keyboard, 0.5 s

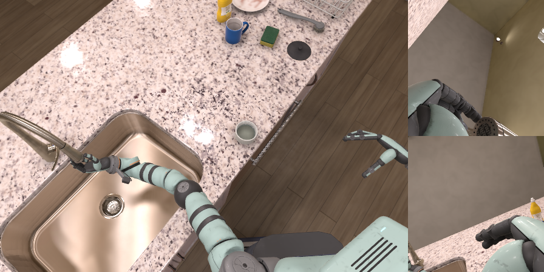R 386 735 268, -89 38 -26, -31 -8 95, 81, tips 13 -10 103, 18 89 104, 3 90 105. L -398 952 337, -26 -96 11, 94 -22 26, 22, tips 13 -15 105, 13 -62 106, 5 -37 63. Camera 1190, 0 92 40, 100 0 0

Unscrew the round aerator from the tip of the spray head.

R> a1 L> i1 e6 l1 x17 thumb 2 -18 -5 index 3 18 -6 middle 0 0 -3
